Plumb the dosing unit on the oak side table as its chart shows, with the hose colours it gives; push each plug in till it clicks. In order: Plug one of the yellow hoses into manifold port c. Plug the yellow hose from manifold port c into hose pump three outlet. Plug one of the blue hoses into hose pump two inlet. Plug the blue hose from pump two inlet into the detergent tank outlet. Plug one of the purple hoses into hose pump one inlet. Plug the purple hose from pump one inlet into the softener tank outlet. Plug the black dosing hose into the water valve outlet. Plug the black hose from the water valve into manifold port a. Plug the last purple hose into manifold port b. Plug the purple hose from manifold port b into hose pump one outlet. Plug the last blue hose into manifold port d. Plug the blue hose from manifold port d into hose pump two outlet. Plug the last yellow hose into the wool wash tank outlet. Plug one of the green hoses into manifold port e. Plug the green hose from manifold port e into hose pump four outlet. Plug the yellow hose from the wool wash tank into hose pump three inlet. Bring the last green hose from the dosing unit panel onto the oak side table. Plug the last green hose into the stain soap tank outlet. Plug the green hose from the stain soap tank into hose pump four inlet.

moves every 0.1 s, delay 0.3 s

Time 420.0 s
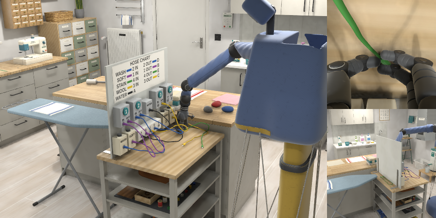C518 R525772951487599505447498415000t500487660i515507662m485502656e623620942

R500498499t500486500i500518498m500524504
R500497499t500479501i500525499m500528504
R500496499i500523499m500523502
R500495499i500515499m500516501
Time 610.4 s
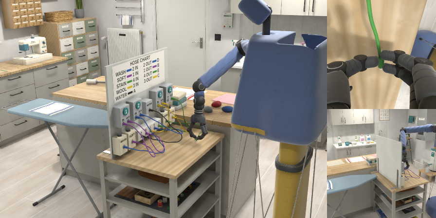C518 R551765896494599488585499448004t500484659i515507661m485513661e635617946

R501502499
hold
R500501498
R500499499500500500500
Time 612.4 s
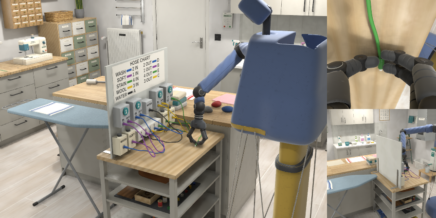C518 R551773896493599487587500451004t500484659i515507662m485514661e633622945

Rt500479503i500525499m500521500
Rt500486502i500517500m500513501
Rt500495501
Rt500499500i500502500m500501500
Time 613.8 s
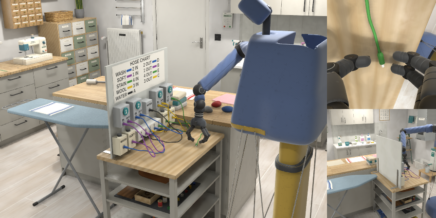C518 R551766895492599488587501451040t500468659i515530660m485530660e636618946

R499487499
hold
hold
hold
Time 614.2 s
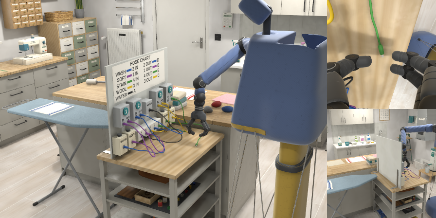C518 R550756895493599488587500451039t500469659i515530660m485530660e638613947

hold
hold
R500512499500494500500t500505500i500495500m500495500
R500525499500489499500
R499529500500487499500i500495500m500495500
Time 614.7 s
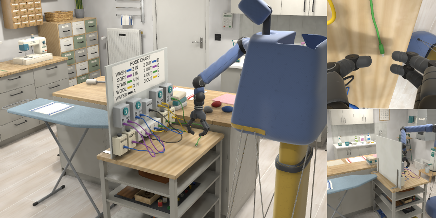C518 R550756895493599488587500451038t500469659i515530660m485530660e638613947

R499525501500486500500t500503500m500497500
R499521500500486500500t500499499e484507497
R500517500500487500500t500502498i500497499m500497499
R500513499500491500500t500499500i500499500m500499500
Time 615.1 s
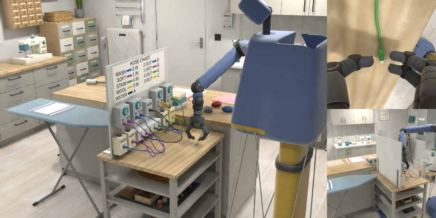C518 R550768896497599487595499468028t500474659i515524660m485525660e631618945

R501509499t500503499i500497499m500497499
R501504499t500501501i500501500m500501500
R500500499
Ri500502501
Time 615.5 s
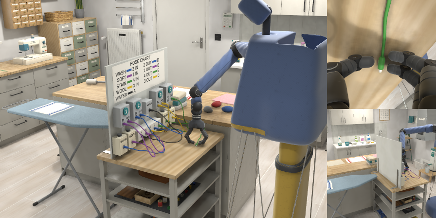C518 R550774896499599486598498481026t500474658i515523660m485523660e626620944

hold
Rt500504500i500497501m500496500
R500500498t500505500i500496501
R500502498t500505500m500495500
R500502498t500504500i500496501m500495500
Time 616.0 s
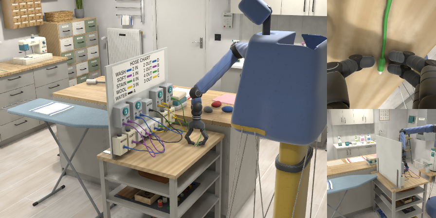C518 R550775896499599486598498480025t500476659i515523659m485523660e626621944

Ri500496501m500495500
Rt500503500m500495500
Rt500503500i500497501m500495500
Rt500503500i500497502m500495500
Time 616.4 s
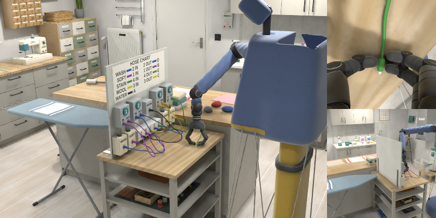C518 R550775896499599486598498480014t500481659i515518659m485518660e626621944

Rt500498500i500497502m500501500
Ri500497502
Ri500497501
Ri500497501
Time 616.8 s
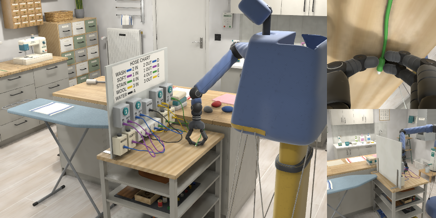C518 R550775896499599486598498480009t500483659i515514659m485514660e626621944

Ri500497501
Ri500497502
Ri500497502
Ri500497502
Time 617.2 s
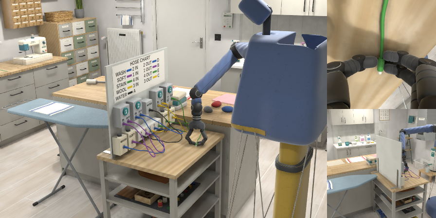C518 R550775896499599486598498480010t500481658i515511658m485516660e626621944

Ri500497501
Ri500496501
hold
hold
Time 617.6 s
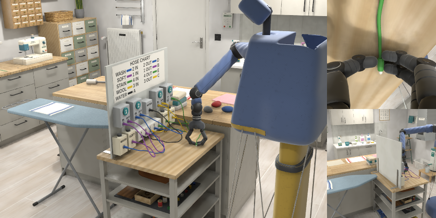C518 R550775896499599486598498480009t500480658i515509659m485516660e626621944

Ri500500501
Rt500506498i500498499m500496498
Rt500511495i500494497m500492496
Rt500514493i500491496m500489495
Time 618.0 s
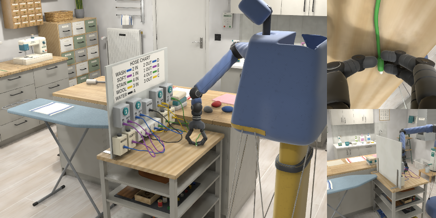C518 R550775896499599486598498480009t500480658i515507659m485516660e626621944

Rt500513493
Ri500490496
hold
Rm500490495
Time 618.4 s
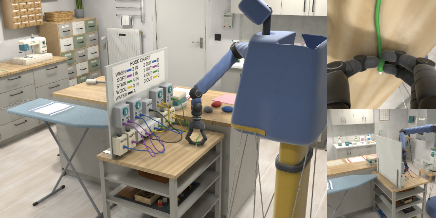C518 R550775896499599486598498480004t500484657i515508658m485514659e626621944

Rt500511494
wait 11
R500492499
R500480499500501500500
R501465498500508501500t500509496i500492496m500492497
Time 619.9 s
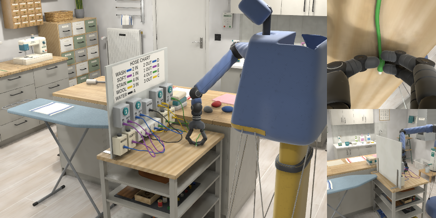C518 R550775896499599486598498480003t500485657i515508659m485514659e626621944

R503454498500516501500t500506497i500494497m500494498e528481506
R504448501499521502500t500507497i500493497e535478506
R505449504498523504500t500506497i500494497e543479505
R505456510497524506500t500504499i500495498m500496499
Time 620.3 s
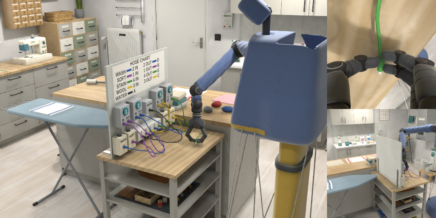C518 R550765896497599487596499472003t500485658i515507660m485514660e634615946

R504463515495525507500t500503499i500496498m500497499
R504467517494524508500
R504469518494524509500
R503470519495524510500
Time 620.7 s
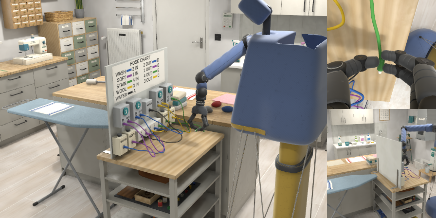C518 R552745899485598486581504441004t500484658i515508661m485514660e655608948

R503471519495524509500
R501472522496524508500
R497473525498525506500t500505498i500494497m500496498
R493475529499526503500e515493497
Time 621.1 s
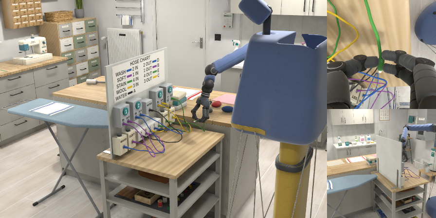C518 R553732907467594487554507416005t500484659i515509662m485514660e678607945

R488477532501526501500t500506497i500493496m500495498
R485479535503525498500
R483481536504525496500t500507497i500492495m500494497
R481481537504526495500
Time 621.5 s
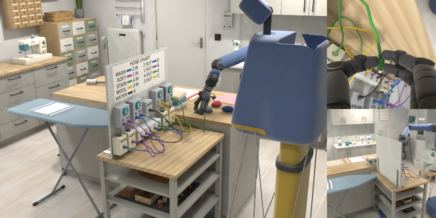C518 R551721920457591498518507402005t500484659i515509662m485514660e685605944

R480483538504526494500t500508496i500491494e453488508
R476485539505524492500m500493496e441486507
R471489540505522490500t500509496i500490494
R465497537503517488500t500509495m500492496
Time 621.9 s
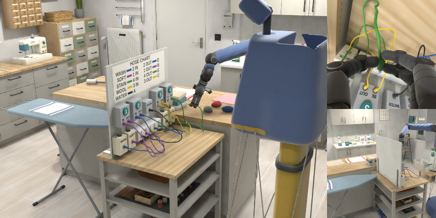C518 R544714937465592517481510402005t500484658i515509662m485514660e671601946

R461504532502511486500e417504498
R462509527501507487500e420505494
R464512523501505490500e431502490
R471511518501502494500e448504491
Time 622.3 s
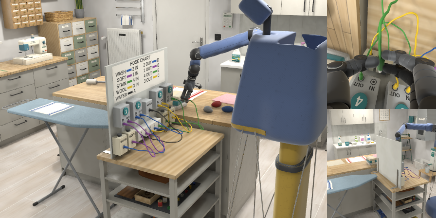C518 R531711954484595527456518412004t500484658i515509662m485514660e641598947

R478508512
R487504506
hold
R500499498501500500500
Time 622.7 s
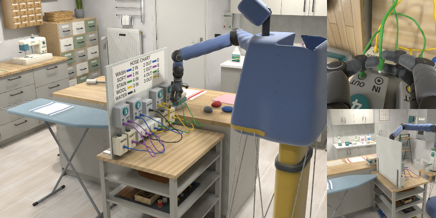C518 R517716964498596528454523415004t500484658i515509662m485514660e620598944

R500499498501500500500t500507497i500492496m500494497
hold
R500499498
Ri500492495
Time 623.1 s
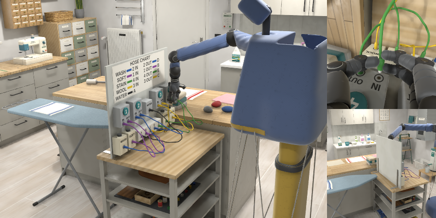C518 R515717965498596528454524415004t500484658i515508662m485514660e618599943

R500498499501500501500
R498497501502500502500
R495496503502500503500
R493497503
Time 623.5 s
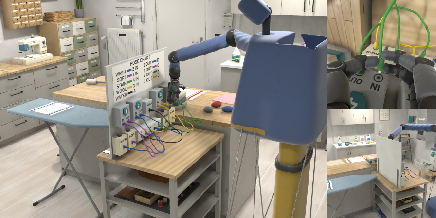C518 R514717965498596529454525415004t500484659i515508662m485514660e618599943

R493498503
R494498502
R495498501
R496498501
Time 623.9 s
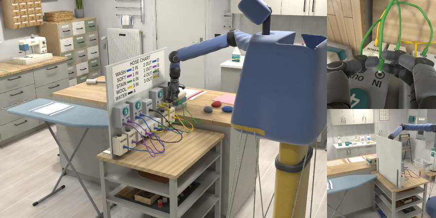C518 R512717967495595531453525415004t500484659i515508662m485513660e618600943

R497498501
Rt500508496m500493497
R499498499t500509495i500491494m500492496
Ri500490494
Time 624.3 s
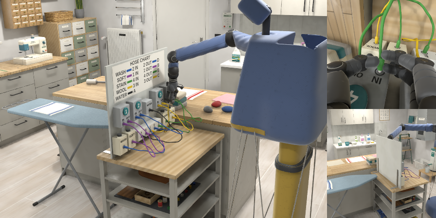C518 R510717968495595530453525415004t500484659i515508662m485514661e616600943

Rt500510495m500491496
hold
Rt500512493i500488493m500490495
R497498500t500518488i500483489m500484491
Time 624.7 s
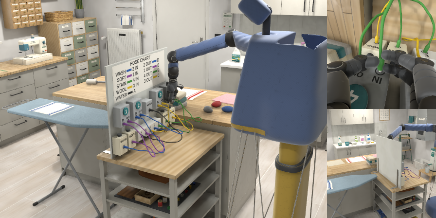C518 R510717968495595531453525415004t500484659i515508662m485513661e616600943

R495498501t500521486i500481487m500482489
R494498502i500481487
R494498503t500521486m500481489
R492498503
R491498503
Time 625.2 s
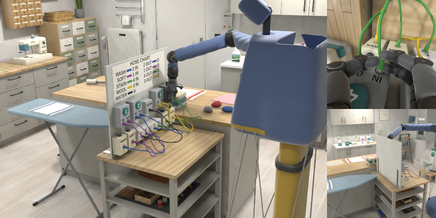C518 R509717969495595530453525415003t500485659i515506661m485514661e615600943

R493498503
hold
hold
R498497500m500482489
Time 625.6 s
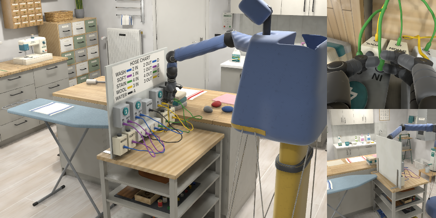C518 R508717970495595530453525415003t500485659i515506661m485514661e613600942

R501497498t500513491i500491492m500489493
Rt500500497i500507497m500501497
R502497497t500491500i500514499m500509499
R503497495t500489501i500516499m500511500
R506497494t500489501i500513500
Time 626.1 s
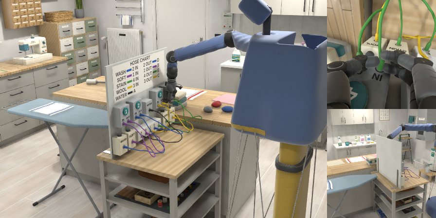C518 R508717970495595531453525415003t500485659i515507661m485514661e614600942

R509497493t500496501i500506501m500504501e503497501
R511496493e506499502
R510495492t500502500i500499500e506501502
R510494492i500499500e505501502
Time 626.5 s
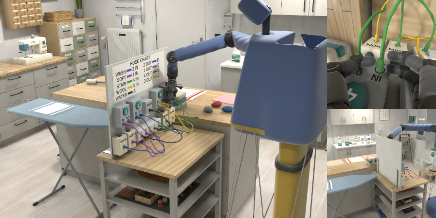C518 R509717968495595531453525415027t500474658i515524660m485524660e616599943

R506495494
hold
hold
hold
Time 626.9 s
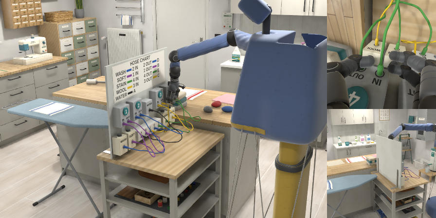C518 R513715966495595531453525415026t500475659i515524660m485524660e620598944

R500498498
R501496497t500495500i500504500m500504500
R505489493t500488502i500513503m500512503
R510480488499500500500t500485508i500516509m500516509
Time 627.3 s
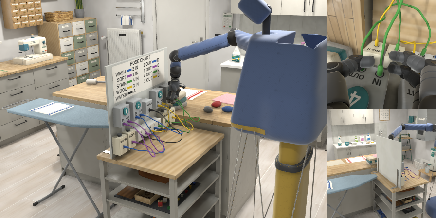C518 R513715966495595531453525415026t500475658i515524660m485524660e620598944

R514472486495501502500
R517467487489501503500
R521466486486501504500
R524468483486500505500e541494504
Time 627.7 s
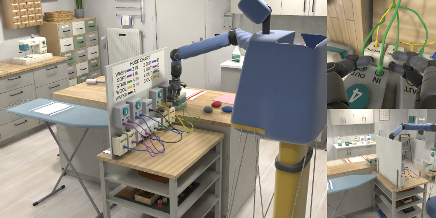C518 R516710962494595529453523415051t500463663i515537666m485537666e626596945

R529474476490500505500e544495503
R533478470494500504500
R535481466498500504500t500499500
R536485464500500504500t500498501
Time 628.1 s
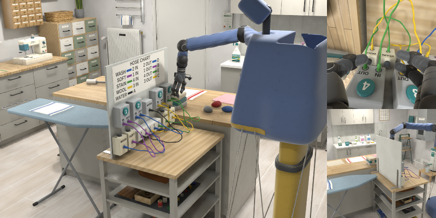C518 R524699957489598514451507413058t500460667i515540669m485540669e639593947

R536486464501500503500
R536486464501500503500e542501497
R537486464501500503500e540499495
R537486464501500503500
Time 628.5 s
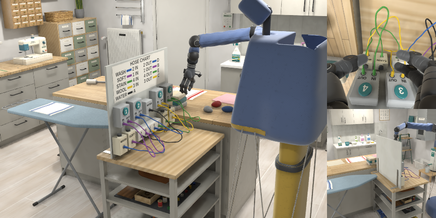C518 R540690942482598511451501413059t500458667i515540669m485540669e663594947

R535487465501499503500
R533487467501499503500
R527490474501500502500
R519493481
